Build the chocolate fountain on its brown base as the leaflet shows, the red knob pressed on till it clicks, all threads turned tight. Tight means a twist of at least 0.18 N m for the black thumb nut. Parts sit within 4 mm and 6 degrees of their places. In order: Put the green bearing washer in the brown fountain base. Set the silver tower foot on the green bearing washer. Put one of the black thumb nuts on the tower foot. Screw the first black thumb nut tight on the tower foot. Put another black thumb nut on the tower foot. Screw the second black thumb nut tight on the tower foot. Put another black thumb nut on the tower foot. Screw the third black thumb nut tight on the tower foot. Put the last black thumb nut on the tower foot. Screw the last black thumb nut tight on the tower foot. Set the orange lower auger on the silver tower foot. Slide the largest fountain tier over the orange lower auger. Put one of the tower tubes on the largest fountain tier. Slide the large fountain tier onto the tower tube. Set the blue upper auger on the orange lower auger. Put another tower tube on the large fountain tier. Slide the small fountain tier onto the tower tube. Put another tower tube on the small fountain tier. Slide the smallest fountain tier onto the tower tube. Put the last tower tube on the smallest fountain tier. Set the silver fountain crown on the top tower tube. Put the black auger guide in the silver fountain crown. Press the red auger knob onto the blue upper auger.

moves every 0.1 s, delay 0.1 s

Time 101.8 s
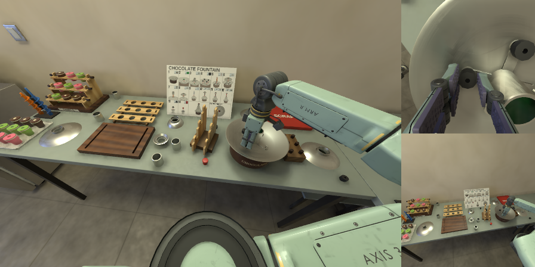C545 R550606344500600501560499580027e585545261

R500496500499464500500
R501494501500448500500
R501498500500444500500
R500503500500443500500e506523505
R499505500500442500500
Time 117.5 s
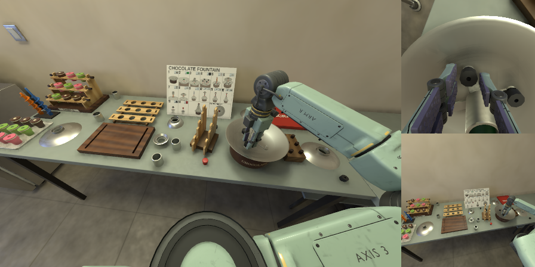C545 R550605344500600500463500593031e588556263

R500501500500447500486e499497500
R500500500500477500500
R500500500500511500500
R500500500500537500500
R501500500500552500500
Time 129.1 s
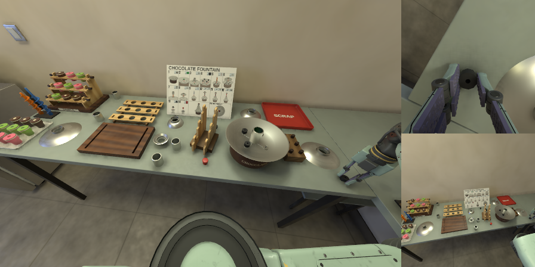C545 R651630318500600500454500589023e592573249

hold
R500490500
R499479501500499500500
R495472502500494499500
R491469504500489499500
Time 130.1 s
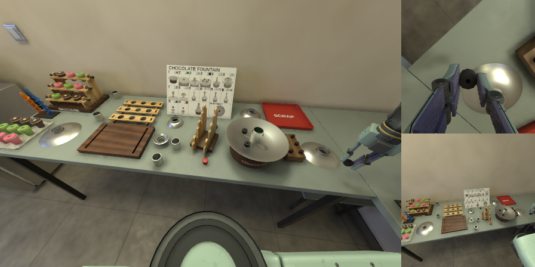C545 R640606322503600502431501572023e591562245

R459475515501483500500
R457480516501483500500
R455484516501483500500
R452489516500482501500e497489501
R451492516500483501500e496484502
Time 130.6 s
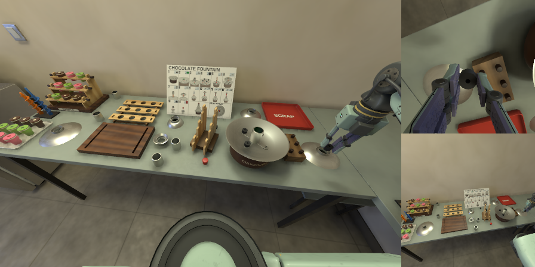C545 R615592331504600505410501543023e590556243

R451496516500484501500e497488505
R452500515500484501500
R451504515499482501500
R453507512498483501500
R457513509498484501490
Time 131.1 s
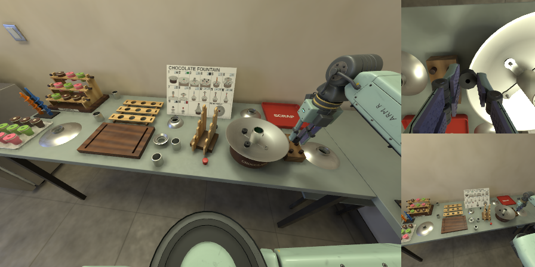C545 R588592338502600505401501512023e588551247

R464517506497485501500
R475518502497489501500
R484516500498494501500
R492509499499497501500
hold
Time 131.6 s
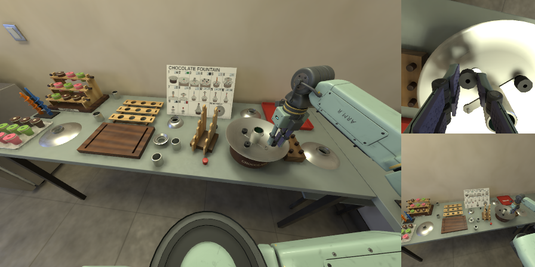C545 R574600340500600501400500493023e589554252

hold
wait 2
R497502503
R494504505
R493504506
R494504505
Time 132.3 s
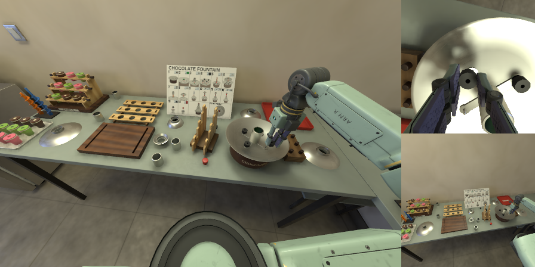C545 R572601341500600500400500492023e589555254

R497504503
R499504501
R500504500
R500505500
R500506500
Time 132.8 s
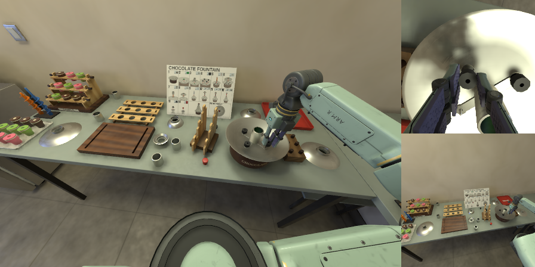C545 R570603343500600500400500492023e589556255

R500508500
R500505500
hold
hold
R501501501500511499504
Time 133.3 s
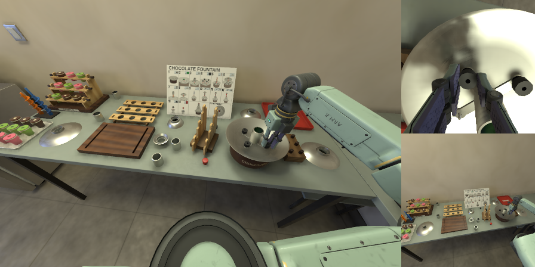C545 R570605342500600500400500492023e590557255

R501501501500524499500
R502501501500538499500
R502501501500549499500
R502501501500553499500
R501501500500554499500
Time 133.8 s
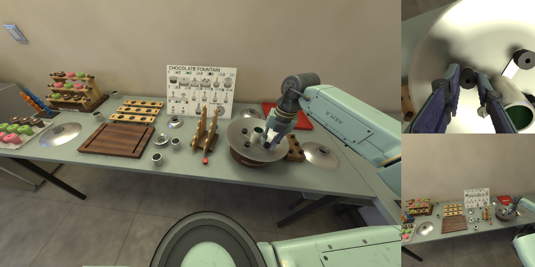C545 R570605343500600500414500551023e589552254

R501501500500554499500
R502501500500554500500e498495501
R502501500500554500500e501503501
R501501500500553500500e500501501
R501501500500554500500e501504502
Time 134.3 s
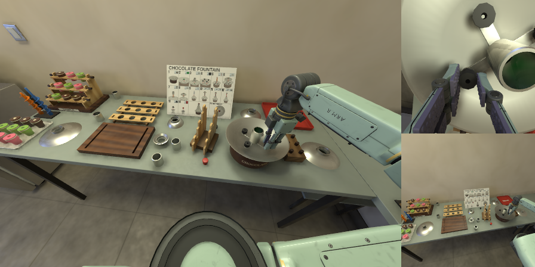C545 R570605343500600500497500600023e587548254

R501501500499554500500
R501501500499554500500e496489501
R501501500500549500510
R501500500500521500508
R501500500499488500500
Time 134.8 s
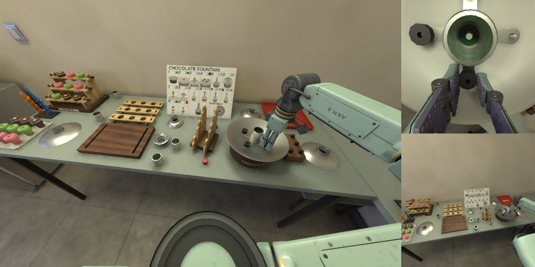C545 R570605343500600500575500566024e586544254

R500497500500462500500
R500495500500447500500
R500495499500442499500e506517502
R500497500500442500500
R500499500500442500500
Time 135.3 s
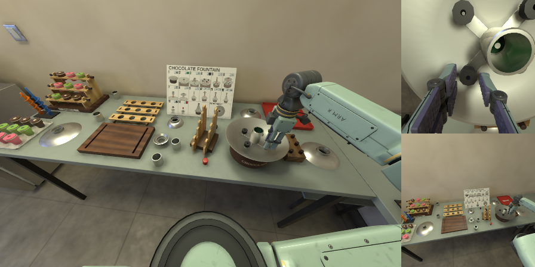C545 R570604342500600500516500599031e588550254

R500499500500441500500
R500500500500441500500
R500500500500441500500
R500500500500441500500e500501501
R500501501500441500500
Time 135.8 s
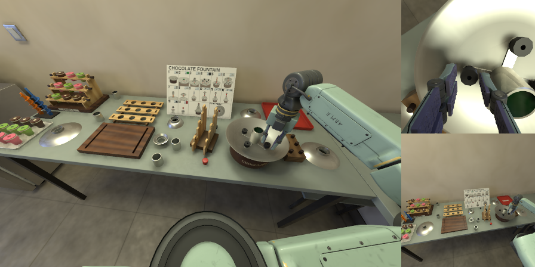C545 R570603342500600500413500550031e590558255

R500502501500441500500
R500505500500441500500e500500499
R500504500500440500500e499495498
R500502499500441500500
R499502500500441500500e501505501
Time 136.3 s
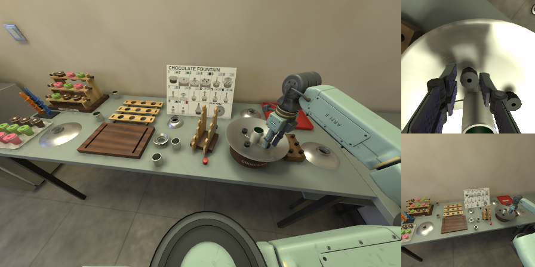C545 R570605343500600500417500444031e590558255

R500501500500447500486e499496500
R500500500500478500500
R500500500500511500500
R500500500500537500500
R500500501501553500500
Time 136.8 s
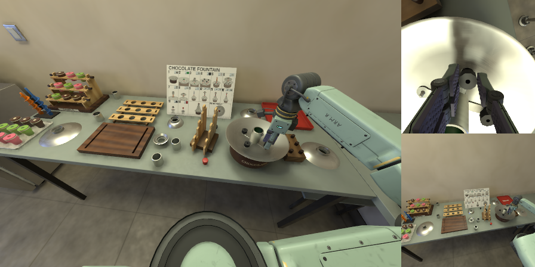C545 R570605342500600500445500417024e590558255

R500500501501559500500
R501500502500559500492
R501500502500560499500
R501500502500561499500
R502500501501560499500e499497500
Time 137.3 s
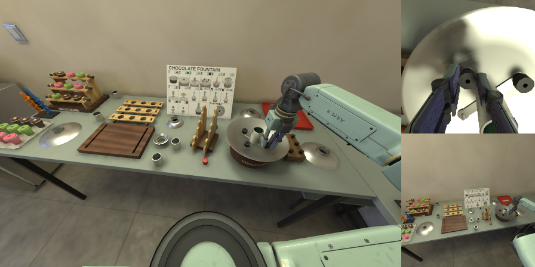C545 R570605342500600500400500509023e588549254

R502500501500561499500
R502500501500560500500e501502501
R502500501500560499500e500500500
R502500500500561499500e499498500
R502500500500560499500e500500499
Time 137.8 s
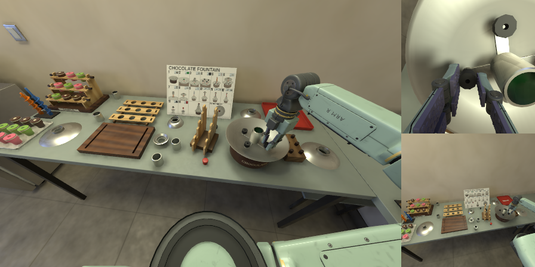C545 R570605343500600500465500594023e587548254

R502500500500560499500e499497500
R502500500500560499500e500501501
R502500500500560499500
R501500500500557500500e496490500
R501500500500536500500
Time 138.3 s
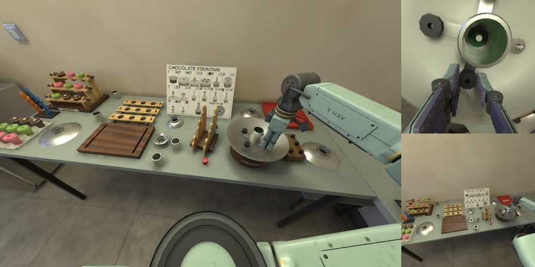C545 R570605343500600500559500580023e587547254

hold
hold
R501500500500501500500
hold
hold
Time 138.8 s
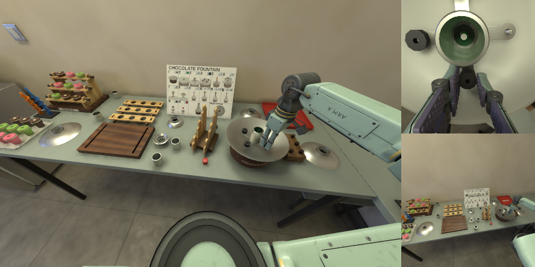C545 R570605343500600500582500558023e586545254

R501500500500489500510
R501499500500476500508
R500498500500460500500
R499496500500447500500
R500496500500442499500
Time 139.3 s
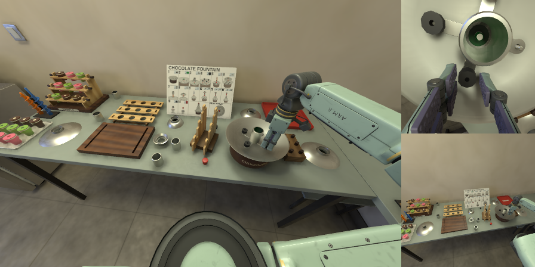C545 R570604343500600500548500588031e587547254

R501497499500442499500
R500498499500442500500e505517503
R500499500500441500500
R500500500500441500500
R500500500499441500500e501505502
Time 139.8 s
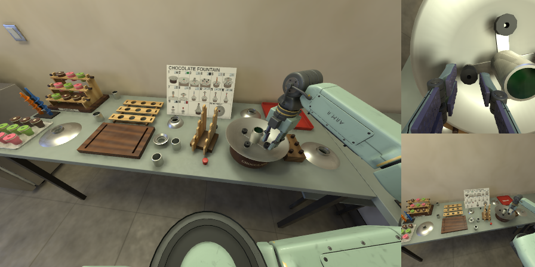C545 R570603342500600500453500588031e589556255

R500501501500442500500e500500500
R499501501500442500500
R499503500500441500500e501504500
R500504500500441500500e500499498
R500503500500442500500e501503499
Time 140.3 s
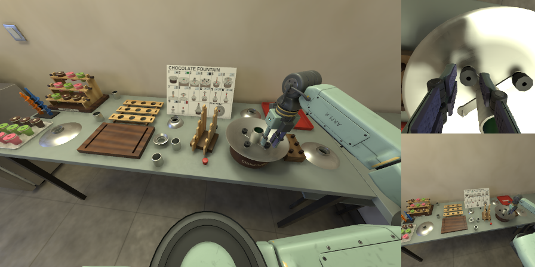C545 R570604343500600500401500486031e590559256

R500503500500440500500
R500502500500441500500e500499499
R500501500500447500485
R500499499500477500500
R500501500500510500500
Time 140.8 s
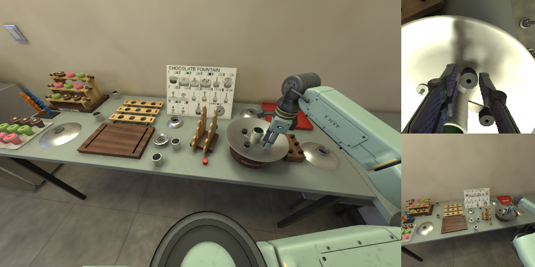C545 R570605343500600500459500409028e590560256

R501500500500537500500e497487497
R501500501500553500500
R501500501500558499492
R501500501500560499500
R501500501500561500500
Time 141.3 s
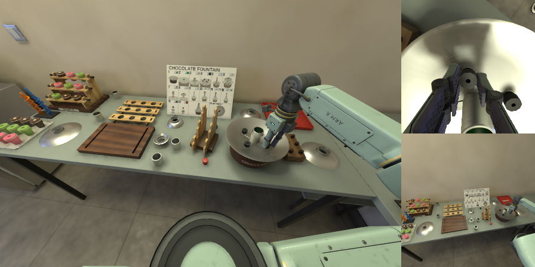C545 R570605342500600500406500466023e589554254

R501500501500561499500
R501500501500560499500e498493500
R501500501500560500500e500500501
R501500501500560499500
R501500501500560499500e499498501
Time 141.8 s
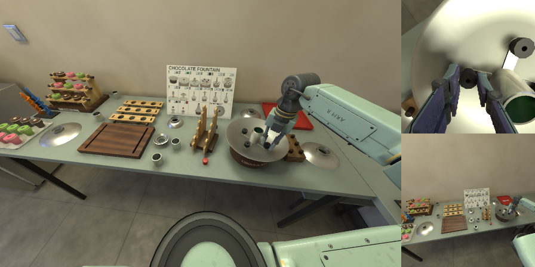C545 R570605342500600500421500561023e587548254

R501500501500560499500e500500501
R502500501500559500500e501503501
R502500501500560500500e500500501
R501500501500561499500e501503501
R501500500500559499500e500501501
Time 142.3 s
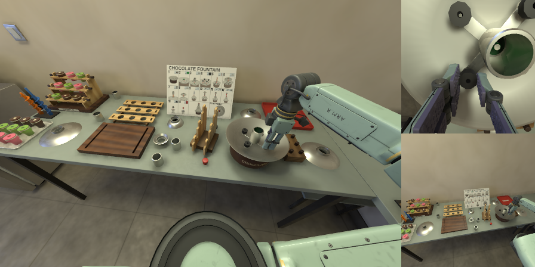C545 R570605342500600500531500595023e587547254

R501500500500554500510
R501500500500524500508
R501500500500490500500
R500498500500463500500
R500496500500448500500
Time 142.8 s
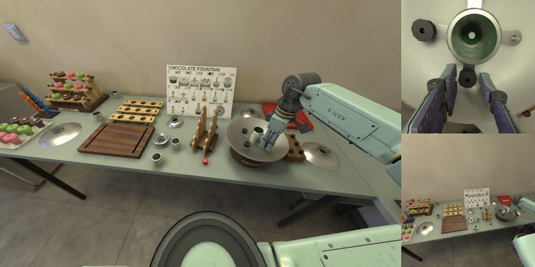C545 R570605342500600500565500576031e587547254

R500495500500443499500
R500496500500441500500e505517503
R501498500500440500500e505518504
R501500500500441500500
R500500500500441499500
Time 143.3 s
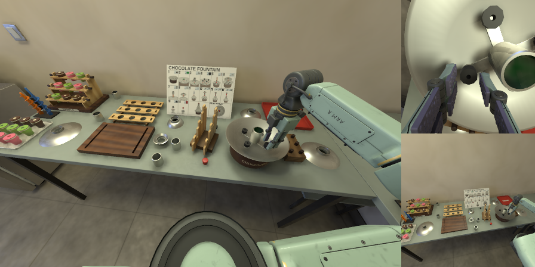C545 R570603342500600500474500596031e589555255

R499501500500442500500e500500500
R499501500500441500500
R500500500500441500500e500501501
R500503501500441500500e499497500
R500504500500441500500
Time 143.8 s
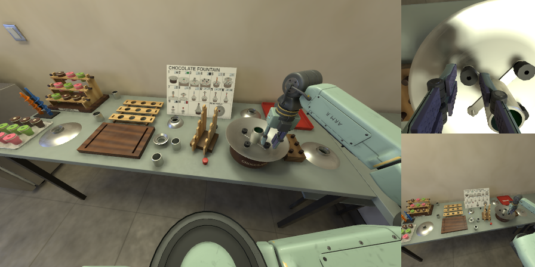C545 R570604342500600500402500519031e590558255

R500504500500441500500
R500504500500442500500e501504500
R500502500500441500500e499495499
R500500500500447500486
R500500500500477500500
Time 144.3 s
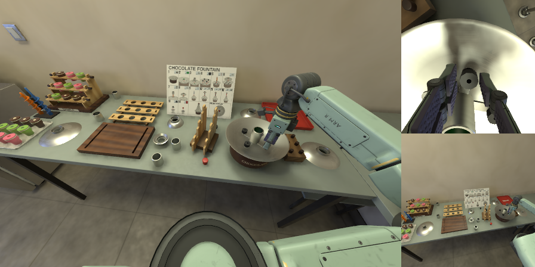C545 R570605343500600500448500415031e590559255

R500500500500511500500
R500500501500537500500
R501500501500553500500
R501500501501560499500
R501500502501560499492
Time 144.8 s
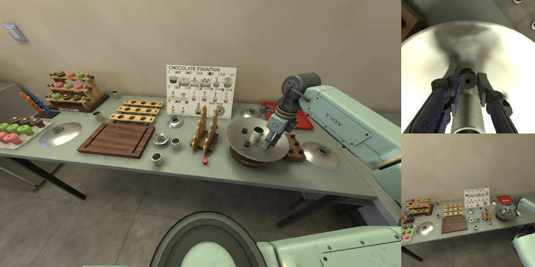C545 R570605342500600500416500446024e590556255

R501500502500560500500
R501500502500561499500
R502500501500561499500
R502500501501560499500e499496499
R502500501500560499500e500500500
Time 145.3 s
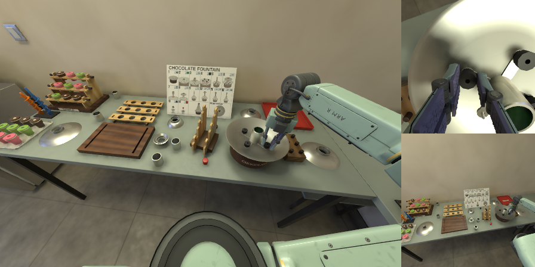C545 R570605342500600500414500551023e587547254

R502500501500561499500e500500501
R502500500500561499500e500500501
R502500500500561499500e499497501
R502500500500560499500e500501501
R502500500500560500500
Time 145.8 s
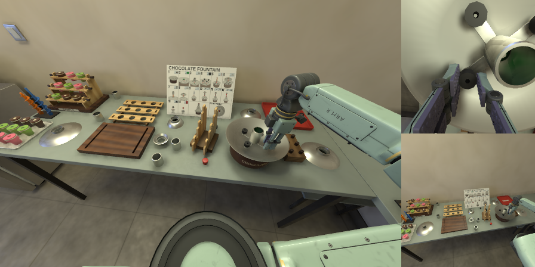C545 R570606343500600500498500600023e587547254

R502500500500560500500
R501500500499557499500
R501500499499536499500e496490500
R501500499500513500500
hold
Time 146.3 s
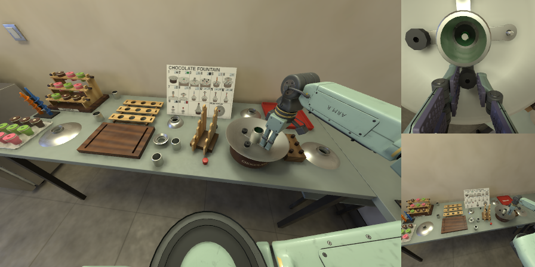C545 R570605343500600500581500558023e585542254

hold
R501500500500490500510
R501500500500476500508
R501498500500461500500
R500495500500448499500
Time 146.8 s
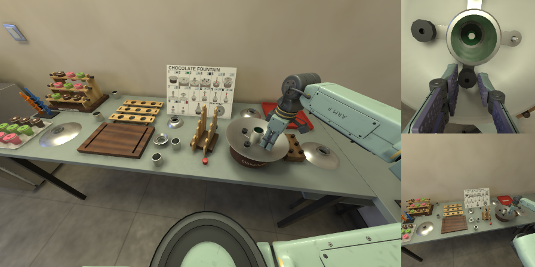C545 R570605343500600500565500576031e586544254

R500495499500442499500
R500496499500441500500
R500498500499442500500
R500500500499441500500
R500500500500441500500e505519503
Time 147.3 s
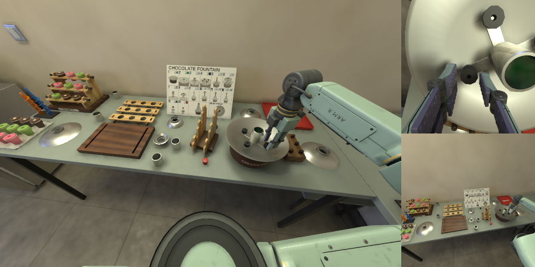C545 R570603342501600500463501593031e588552254

R500500500500441500500
R499500501500442500500e502507502
R499501501500441500500e500499500
R500503500500440500500
R500505500500441500500e501506501
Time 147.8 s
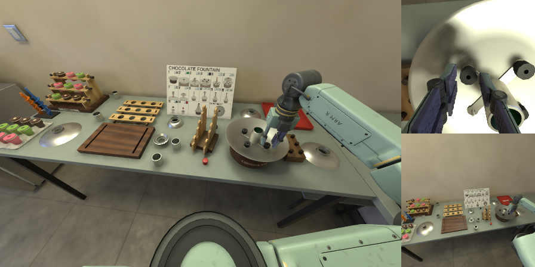C545 R570604343500600500400500507031e590558256

R500505500500442500500e500499498
R500504500500441500500e500500499
R500502500500441500500e502509500
R500501500500447500486e500499499
R500500500500477500500e497486498
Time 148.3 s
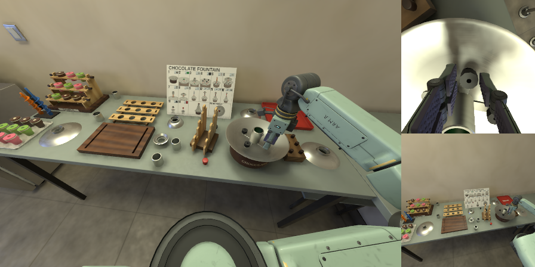C545 R570605343500600501440501420031e590560256

R500499500500510500500
R500499500500538500500
R501499501500554500500
R501499501500558500500
R501499501500560500492
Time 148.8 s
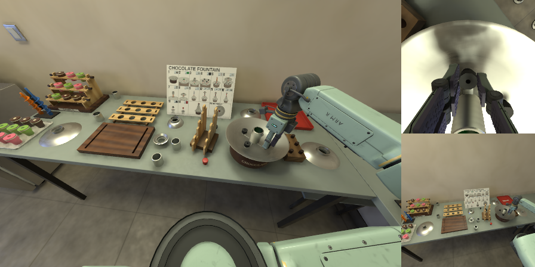C545 R570606342500600500416500446023e589554254

R501499501500560500500
R501499501500561499500e498494500
R501499501500560499500e500500501
R501499501500560499500e499497501
R501499501500560499500e499498501
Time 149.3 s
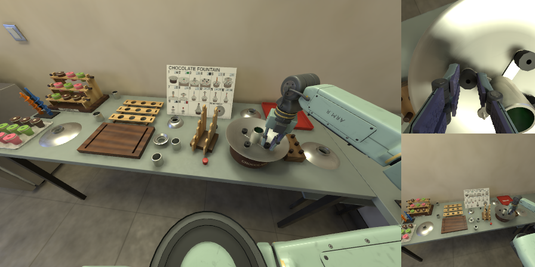C545 R570606342500600500409500542023e587548254

R502499501500561499500
R502499501500560499500e500500501
R502499501500561499500e501501501
R502499501500559499500e501503501
R502499501500560500500e500500501
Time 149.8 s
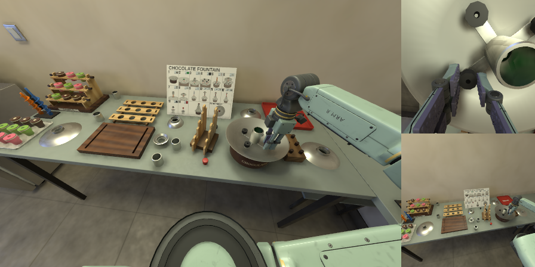C545 R570606342500600500509500600023e587548254

R502499500500559500500
R502499500500554499510
R502499500499525499508
R501499500500491500500
R500498500500463500500e505514501
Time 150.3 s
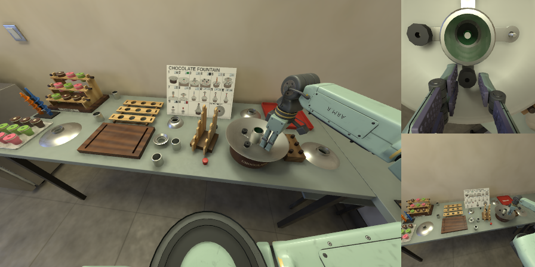C545 R570606343500600499574501567031e586544254

R500495500500447500500
R500495500500443500500
R500496499500441500500
R500498499500441500500
R500499500500441500500
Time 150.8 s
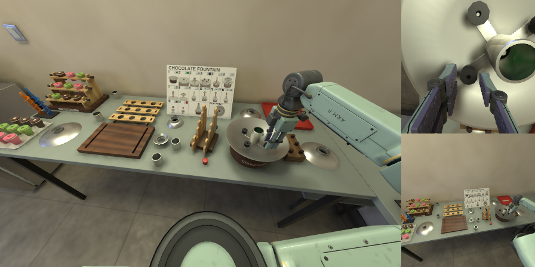C545 R570603342500600500484500599031e588552254

R500500500500441500500
R500500501500442500500
R500500501500441500500e500501501
R500501501500441500500
R500503500500442500500
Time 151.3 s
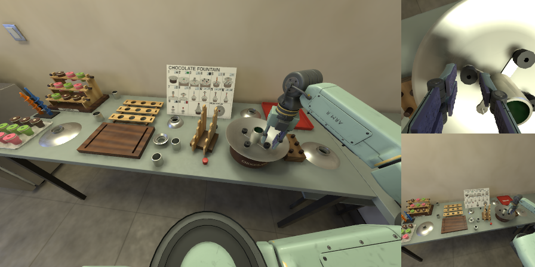C545 R570603343500600500404500530031e590557255

R500506500500441500500e501502498
R500505500500442500500e500497497
R499503499500441500500
R499502500500441500500e501505500
R500501500500447500486e499495498
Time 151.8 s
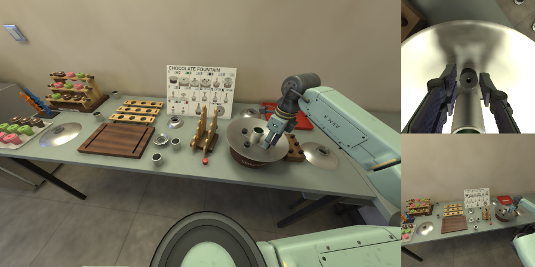C545 R570606343500600500431500428031e590560256

R501500500500477500500
R500500500500511500500
R500500501500537500500
R500500501501552500500
R501500502501559500500
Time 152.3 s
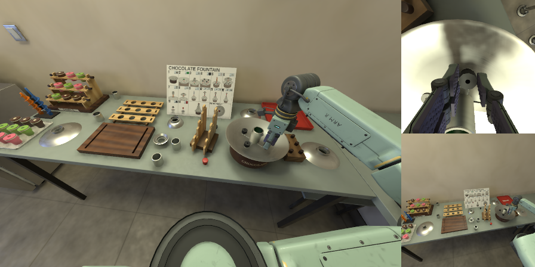C545 R570606342500600500430500429024e590557255

R501500502500561500492
R501500502500560499500
R501500502500561499500
R502500502501561499500e498494500
R502500501501560499500
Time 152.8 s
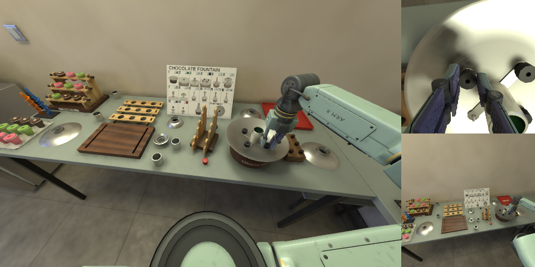C545 R570606342500600500402500521023e587548254

R502500501500560499500e500501501
R502500501500559499500e501503502
R502500501500560499500e500501501
R502500500500561499500e500500501
R502500500500560499500e499497500
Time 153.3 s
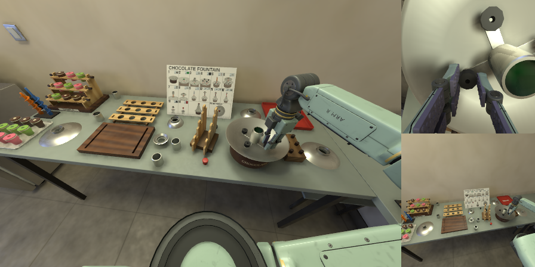C545 R570606343500600500486500599023e587548254

R502500500500561499500e501502500
R502500500499561500500
R502500500500556500500
R501500499500535499500
R501500499500514499500
